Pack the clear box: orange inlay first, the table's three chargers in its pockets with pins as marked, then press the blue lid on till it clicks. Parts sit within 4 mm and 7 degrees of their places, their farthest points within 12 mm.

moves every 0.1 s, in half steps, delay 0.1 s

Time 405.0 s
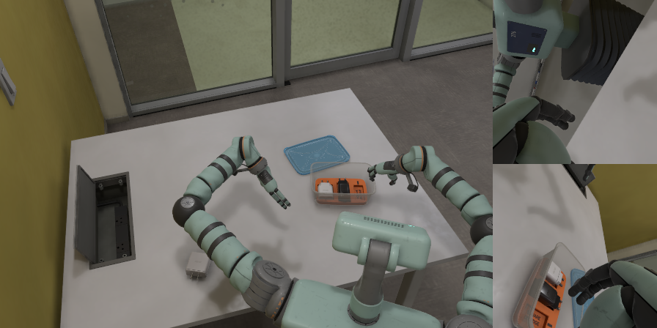C544 R599778514511595528410498543048t513509605i518569606m503570605e641737425 L511777500542589517457503590081t513510603i518411604m503410606e446739454

hold
hold
R515496494501502502500 L492502494500502500500
R527492491502504501500 L474508486501506498500
R540490487504506501500 L455516479501510498500
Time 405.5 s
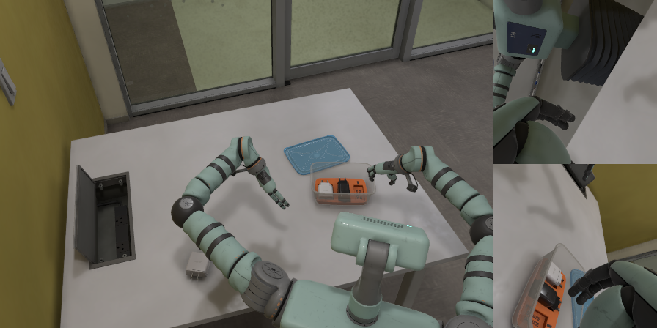C544 R600778513511595528410498543048t513509605i518569606m503570605e642737425 L510778500542589517457503590081t513510603i518411604m503410606e446739453

R552490486504510501500 L439522473501514496500
R549490489502508501500 L426530470501518496500
R533492491501506502500 L419534465501520496500
R517496494 L412536465503520495500
L412536465503520495500
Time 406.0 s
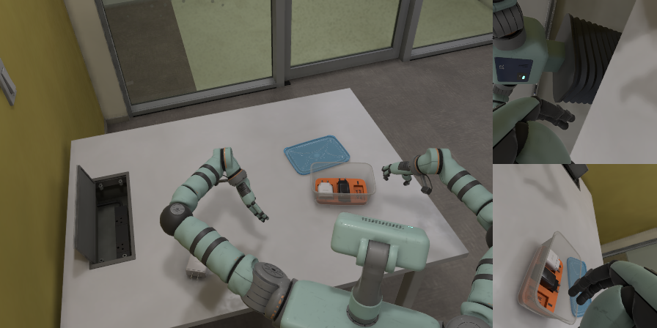C544 R611776511512595530413496549048t513509605i518569606m503570605e650737420 L490786492549587511472503596081t513510603i518411604m503410606e437737443

L412538465501522496500
R501496498 L414536465501522496500
L414536465501522496500
L414536465503520495500
L414538465503520495500
